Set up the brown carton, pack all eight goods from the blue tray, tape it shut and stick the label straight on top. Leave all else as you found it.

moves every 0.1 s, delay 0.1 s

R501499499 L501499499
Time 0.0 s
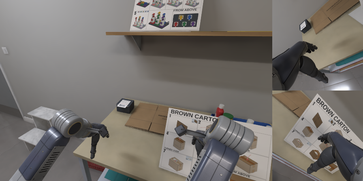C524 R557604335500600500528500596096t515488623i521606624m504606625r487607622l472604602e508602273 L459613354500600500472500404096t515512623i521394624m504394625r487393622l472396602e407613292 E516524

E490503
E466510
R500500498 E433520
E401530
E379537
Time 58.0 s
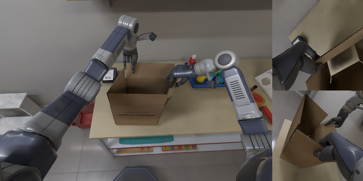C553 R544621349484599506408483535000t515540624i522553626m503553625r488553620l472552609e599607273 L496621375498586449497449414000t516467623i521454624m506454621r488455621l473451609e456583314 E501553

R500514500 L500515498
R499517499 L498517498
R499515498 L498515498
R499508498 L498508498t500470486m499505498r501504498
hold
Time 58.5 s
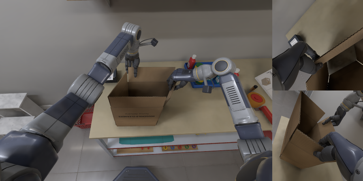C553 R546628350484599507410483541000t515540624i522553626m503553625r488553620l473552609e596611270 L498628375499585448499448415000t516467623i521454624m506454621r488455621l473451609e457585313 E501553

R500501499500500500500
hold
Li497523487m501503498
Rt498522490i498486494m501496498r501496498l501498499 L499500499501499500500t500479493i498515492m501502499r500502499
Rt499505498i499497499m500499500r500499500l500499500 Lt500495499i500504499m500501500r500501500
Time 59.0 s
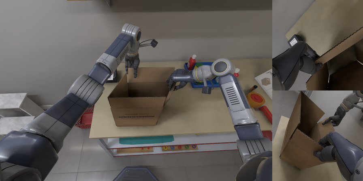C553 R546628350484598507410483541000t515541624i522553626m503553625r488553620l473552609e596611270 L498629375499585448499448415000t516467623i521454624m504454622r488455621l473451609e457586314 E501553

Rt500499500i500501500m500501500r500501500l500501500 Lt500501500i500499500m500499500r500499500l500499500
Rt499498500i500502500m500503500r500503500l500503500 Lt500502500i500498501m499497500r500497500l500497500
Rt499497500i500503500m500504500r500504500 Lt500502499i500496501m499496500r500496500l500496500
Rt499495500i500506500m500505500r500505500l499506500 Lt500504500i500493501m499492501r500492500l500493500
R499500498t500489500i500515500m500511500r500513501l501512500 Lt499509500i499483501m500486502r500482501l500485500
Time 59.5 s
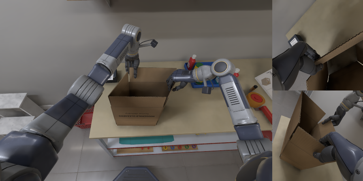C553 R546629350484599507410483541005t515537624i522557626m503557625r488557620l473555609e596611270 L498629375499586448500448414005t516471624i521451625m503451622r488452621l473447609e457586313 E501553

Ri499513499r500510501l500511500 Lt499505500i500484501m500485502r500486501l500488500
Ri499506499l500508500 Lt499500500i500488500m501489502r500490500l500492500
Ri499500500l499505500 Lm501494502r500494500l500494500
Ri500498500m501501500
hold
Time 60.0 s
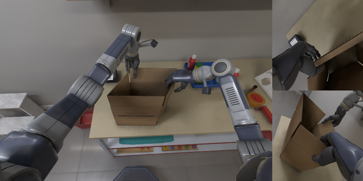C553 R546629350484599507410483541026t515527624i521569625m503567625r488567621l473568610e596612270 L498629375499586448500448414026t515475624i521433626m504434625r488435621l473433609e457586313 E501553

R500494499t500495500i500503500m500504500r500505500l500505500 L499494500t500503501i500496500m500495500r500495500l500495500
R503479497m500504500 L499480506
R505466496 L499466511
R506462495t500499500e513482511 L499461512t500501500m500499500
R504464497500502500500e512482510 L496464511501501498500t500505500i500495500m500496500r500496500l500496500
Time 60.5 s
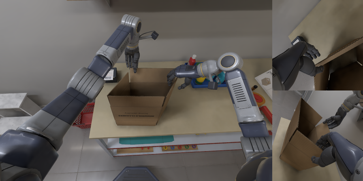C553 R548619349484598507410483541034t515522624i521571626m504571625r488572621l473574610e598609271 L498619379500586448500448414034t515477625i521429626m504429625r488428621l472426609e459579315 E501553

R500470501499509501500 L491472507506504492500t500513500i500487500m500488500r500487500l500488500
R495477505498516502500 L484480503511507487500t500520500i500480500m500482500r500481500l501484499
R490485512497520502500 L473491500513508485500t500523500i500477500m500479501r500478500l500482497e456536493
R487490518497521501500 L465500500514508484500i500485500m500483500r500484500e456540487
R485495523497521501500 L462508496515508484500i500493499l500493497
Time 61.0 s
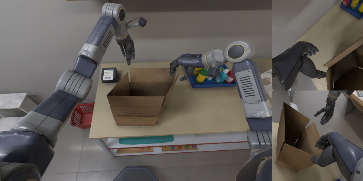C553 R547607352484598508421482559034t515522624i521571626m504571625r488572621l473574610e601603275 L492609383510591460484462409074t515498625i521408626m504410626r488408622l473408608e448582316 E501553

R485498526497521502500 L464512490516508484500l500496498
R486499528497521503500 L468515482517507485500
R486499530497521503500 L472516475517506485500l500499500
R485500530497521503500e488488524 L476516470517506485500
R484501529496521502500 L480516469517506484500
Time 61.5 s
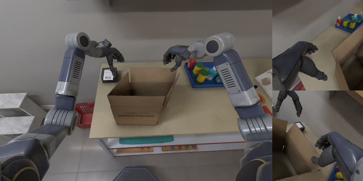C553 R539605369482598507455485588034t515522624i521571626m504572625r488572621l473574610e597600285 L474616376536593490464503407090t515506625i521401625m504400625r488400622l472400605e431609296 E501553

R486503527496521502500 L484516470516506483500
R487506523497521501500 L486516471514506483500
R490512515497521501500 L488515473514505483500l500499500
R494520505497521501500t500504500i500496500m500497500r500497500l500497500 L490515475514505482500
R497528495498514500500t500505500i500495500m500495500r500496500l500496500 L492515476513505481500
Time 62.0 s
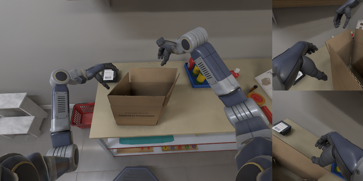C553 R532609381482598507493492599034t515522624i521571626m504571625r488572621l473574610e589595296 L467624361564576511463542417091t515506625i521401625m504400625r488400622l473401605e434627268 E501553

R499534487t500505500i500495500r500496500l500496500 L493515476513505481500
R501533485t500504499m500499500r500496500l500496500e502519482 L494514477513505481500
R501529488t500508498i500496499m500499499r499494500l500494500 L495514478513504481500
R501517493t500509498i500495499m500498500r499494500l500494500 L495514479514504481500
R500506497m500498500r500496500 L495512481513503481500
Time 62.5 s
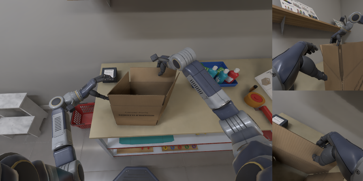C553 R532625377483598507502493600021t515530624i521565625m504567625r488565621l473567610e587605290 L464630351585548520476570433091t515506625i521401625m504400625r488400622l473402605e441631255 E501553

Rt500505499i500497499m500498500r500497500l500498500 L497507488508502488500
Rt500505499i499497499m500498499l500498500 L499502495503501496500
Rt501505499i499497499m500497499r500498500l500498500
Rt501505499i500497500
Rt501507498i500497500m500497500r500498500
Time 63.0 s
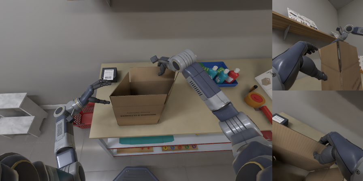C553 R532626376483598507501493600008t516538622i520558624m504563624r487560621l473562610e587606289 L463633346593529522488581443091t515506625i521401625m504400625r488400622l473401605e442632253 E501553

Rt501508498i500496500m500497500l500498499
Rt501508498i500496499m500497500r500498500
Rt501509497i500494498m500497499r500497500 L500500499
Rt501511496i500493497m500497499
Rt501512495i500492497m500497499r500498500
Rt501513495r501497499
Rt501514494i499491497m500498500
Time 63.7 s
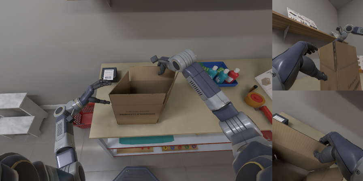C553 R532626376483598507501493600000t516542622i521556624m504557623r488556622l473561609e587606289 L463633346593529522488581443091t515506625i521401625m504400625r488400622l473401605e442632253 E501553

Rt501515494i499490497m500497500
Rt501516493i499489496m500497499 L501499498
Rt502518492i499488495m500496498r500497499
Rt502519491
Rt502520491i499487495
Rt502521490m501496498r500496499
Rt503522489i499486494m501495498 L506499501500503500500
Rt503523489i499485493r501496498 L519499506500507500500
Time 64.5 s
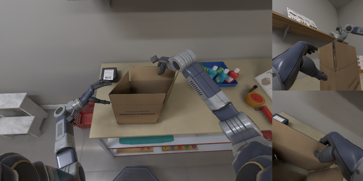C553 R532626376483598507501493600000t516542622i521555625m504556623r487556622l473561609e587606289 L464633346593529522488581443091t515506625i521401625m504400625r488400622l473401605e442632253 E501553

R500500499500501500500t503524488i500484493m500494498r501495498 L526500506
R500500499500502500500t503525488i500483493 L523500498500495500500
R500500498500504500500t503526486i500483492m500494497 L519500490500487500500
R500500497500504500500 L517499486501484500500
R500500497500504500500t504528485i499482492m500493497 L517499487501483500500
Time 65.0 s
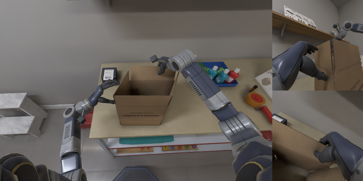C553 R532626376483598507505493600000t516542622i524554625m504556624r487556622l473561609e587606289 L475633346591530527491581442091t514506625i521401625m504400625r488400622l473401605e445632248 E501553

R499500499500504500500t503529484 L518499488500484499500t502500500
R499500500500504500500t503531483i492483491 L518499491500488501500t502500500i500499501r500499500
R499501500500504500500 L518499495501496504500
R500501500501504500500 L518498497501503506500t503500500
R500501500501505500500 L518498498501505507500i500501500
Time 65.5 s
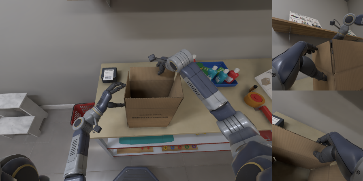C553 R532626377484598508510494599000t516541623i528552624m504555624r487557622l473562609e586606290 L483633343583532545500582442092t514506624i521399626m504400625r488399622l473401605e450631232 E501553

Rt504532482i492483491r501493497l500498500 L516498498501507508500t502498501i501500500r500501500
R500501499 L513499498500510510500t500489502i501504501m500503500
L510500499499512512500t500482502i501508502m500505500
Rt507532482i499484492m501493496l502497499 L509500500499512512500t500482501i501510502m500505500
R500501499500502500500 L509501499499511513500t501483500i501512503m500505500r500502500l499500500
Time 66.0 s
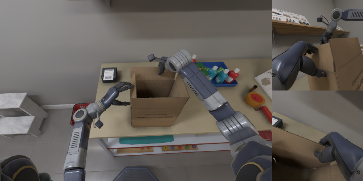C553 R532626376484598509514493599000t514541622i519553624m504555624r487557622l472564609e585606290 L491633342582548531475579445077t515493627i520399626m504404625r488400622l473401605e449632237 E501553

L509502498499510515500t501486499i501513502m500505500
Rt509532482i502485493l501498500 L510503497500509516500t500497499i501509501m500502500
L510503497500508516500t500507500i501505500m500499500
L508503497500506513500t500511500i501504499m500501500r500506500l500501500
L505503498500503507500t500513500i501499499m500497500r500501500l500499499
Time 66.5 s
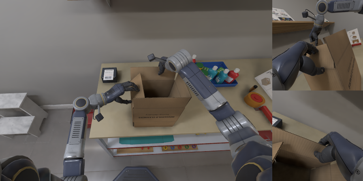C553 R532626376484598508514494599000t514542622i520553624m505556624r488558622l473564609e585606290 L495634341572566520449570450060t515483626i520408627m504408625r488402622l472403606e446632245 E501553

L502501498t500510499i501498499m500496500r500499500
L501501498500501501500t500513498i501494499m500495500
hold
Li502495499
L500501500500500501500i501499500
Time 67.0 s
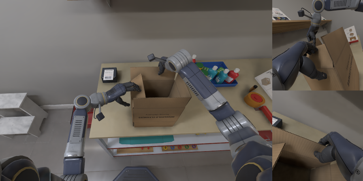C553 R532626376484598508514494599000t514542622i520553624m505556624r488558622l473564609e585606290 L495634341569570518444567452084t515502624i521402625m504404625r488402622l473406607e445632247 E501553

L500501501500499501500t500499500i500502500m501500500l499498499
Rt509532482l499497500 L502502500500501505500t500495501i499504501m500501500r500502500
L505503498500504511500t500490501i499506501m500503500
L507505497500506516500t500499500i500503500m500502500
L507506497500507517500i501502500l499500500
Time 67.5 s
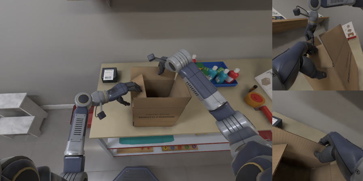C553 R532626376484598509514494599000t515542622i520553624m505556624r488558622l472564609e585606290 L496635341561577517436561454078t515497625i520404625m503404625r488404622l473407608e445632248 E501553

Rt510532481l500496499 L506507496500507517500t500503499i501502500r500505500
L505507496500505517500t500490501i500505501m501504501
L505508496500504517500t501475499i500512501m501508500l500499499
L504508496500504517500t502463496i499519501m501513500r500503500l500501500
L502509496500503515500t502474496i500517500m501511500r500505500l500502500
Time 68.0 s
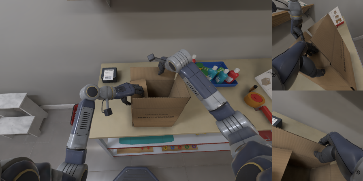C553 R532626376484598508514494599000t515542622i520553624m505556624r488558622l473563609e585606290 L498638340536592513416539461064t515487625i520409626m504407625r488409622l473410609e443632256 E501553

L501510496501501511500t502476495i500519499m500512500r500507500l500504500
L501508498502500507500t501484497i501514499m500510500r500509500l499505499
R498502499 Lt501492498i500509499m500506500r500507500
L501506499499500502500t501497499i500505499m500503500
Lt501500500i500503500m500502500
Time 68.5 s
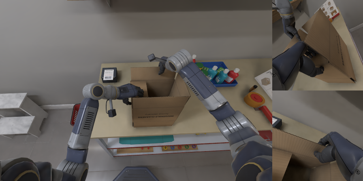C553 R532626377484598509514493599000t515542622i520553624m505556624r488558623l473564609e585606290 L498640339524596516412529463048t515480624i520418626m504417625r488420622l473419609e443631258 E501553

Lt500502500i501501500m500501500
Rt511529485i500489495r500494498l499497500 L500505499t500502500i501500500
Rt509523489i500495497m500495497 Lt501498500i501504500m500504500r500504500l500504500
Rt507502501i500523502m499513501r500502500l499499500
Rt504457503i503555496m499544500r498527501l495513500
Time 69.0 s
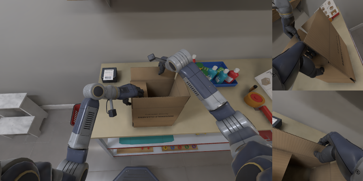C553 R532626377484598509514493599000t515541622i521554624m505557624r487559623l472564609e585606290 L498640339524596516412528463050t515483624i521418625m504418625r488423622l472421609e443631257 E501553

Rt501434492i500566487m499563490r497554493l494536494 Li500503500
Rt497438486i499550482m500553485r501560485l497553479
Rt497463484r502544481l501543475 Lr500501500l500501500
Rt498482487i500510493l502519486 Lt500497500i500502500m500504500
Rm500506495r501507494l502507492
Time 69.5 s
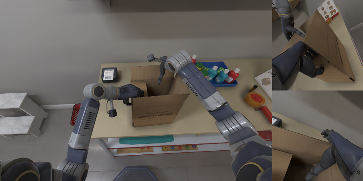C553 R532626376484598509515494599096t516470612i521628609m504625612r487627608l468620589e585606290 L498641339524596515411528463048t515482624i521420626m504418625r488425622l472423609e443631257 E501553

R500499499m500505497l501504496
R499489499 Lt501498500
R499477499 Lt501499500i500501500m500503500
R500471499e503485512
R501470499e504484512 Lt501500500
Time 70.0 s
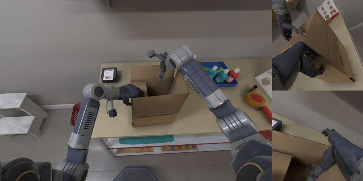C553 R532620376484598509515494599096t515464607i521630607m504631608r488630605l469625583e585605292 L498641339524596515411528463048t515483624i521420626m504418625r488425622l472423609e443631257 E501553

R505476497501492500500e509489503
R511485494502482499500
R516489493502477499500
R515491492502476499500
R513492493503476499500 Li499500500
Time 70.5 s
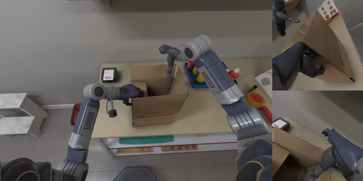C553 R536611374483598507493491599096t515464607i521630607m504631608r488630605l469625583e591600291 L498641339524596515411528463049t515483624i521421626m504418625r488425622l472423609e443631257 E501553

R511494495503476499500
R509495496503477499500
R508496496503477499500
R508498495504476499500e507493500 Li501500500
R507499496504476499500
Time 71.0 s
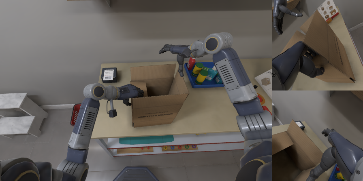C553 R542608372482598505446486583096t515464607i521630607m504631608r488630605l469625583e597598288 L498641339524596515411528463049t515483624i520420626m504418625r488425622l472423609e443631257 E501553

R506499497504477499500
R505500497504477499500
R504502496504476499500
R503503497504476500500
R503504497504477501500
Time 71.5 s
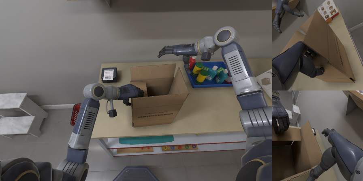C553 R546608370482598504415482550096t515464607i521630607m504631608r488630605l469625583e597595290 L498641339524596515411528463049t515483624i521420626m504419625r488425622l472423609e443631257 E501553

R502506497504477502500
R501508497505477502500
R500510497505477503500
R500512496505477504500
R498513496506478505500
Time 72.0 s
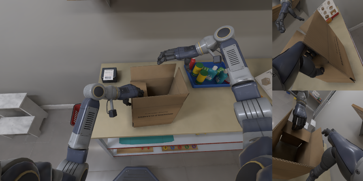C553 R547613369475597503404475507096t515464607i521630607m504631608r488630605l469625583e593592296 L498641339523596515411528463049t515483624i521420626m504419625r488425622l472423609e443631257 E501553

R485510496504486506500e489498509
R469506496501495507500e489506503
R463507495500499507500e488513500
R466510494499500508500e487516498
R469516494499500509500e486518496
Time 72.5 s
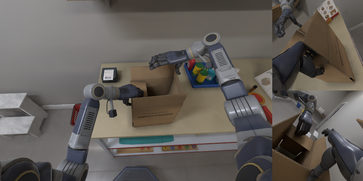C553 R534617367463593503408463489096t514464606i521630607m504631608r488630605l469625583e587593299 L498641339523596516411528463049t515483624i521420626m504418625r488425622l472423609e443631257 E501553

R471521495499500510500e486518495
R474523496498501509500t502500500
R477523496498501506500t502500500
R482520497500500498500
R487518497502500489500 Lt500499500
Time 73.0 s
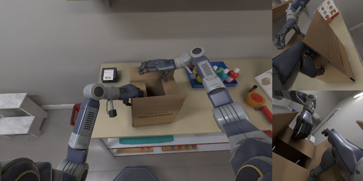C553 R520628366452588501413452490096t515463605i521630607m504631608r488630605l469625583e581601297 L498641339523596515411527463049t515484624i521420626m504420625r488425622l472423609e443631257 E501553

R493517497502501484500
R497516498502501483500t501501501
R501515499502500482500
R505516499502500482500
R510519499502500485500
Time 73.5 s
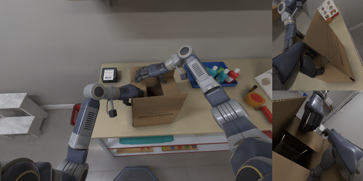C553 R520637365483598505402483489096t515464606i521630607m504631608r488630605l469625583e580600298 L498641339523596515411528463049t515484624i521420626m504419625r488425622l472423609e443631257 E501553

R513523500502500487500t501500501e503496502
R511517500501500492500
R506507500l500499501
R503504500500501500500 Lt500509500i500493500m500494500r500487500l500490501
Rm500498501l500500501 Ll500487500
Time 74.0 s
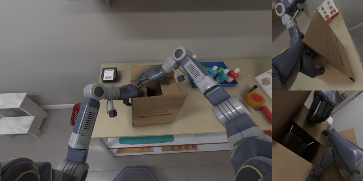C553 R524643366499600507401500488096t515464607i521630607m504632607r488630605l469625583e581598300 L498641339523596515411528463049t515484624i521420626m504419625r488425622l472422609e443631257 E501553

Rl500501500 Lt500503500i499500500m501500500r500496500l501493500
R502503499t502500499m500497501l500499501 Lt500504500i500498500m500498500r500497500l501497499
Rm500497502 Lm500498500
Rm500496502l500499502 L501500500t500503500
Ll499497499
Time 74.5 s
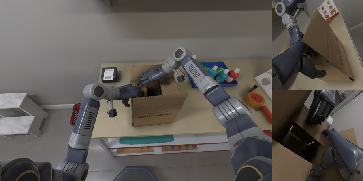C553 R524643366499600507401500488096t515464606i521630607m504632607r488630605l469625583e582598299 L498641339523596515411527463064t515493624i521414626m504413625r488413622l473413610e443631257 E501553

Rm501496503 L501499500
Rm501496503l500500501
Rm501495503
L497494499
Rm500495504 L488477498
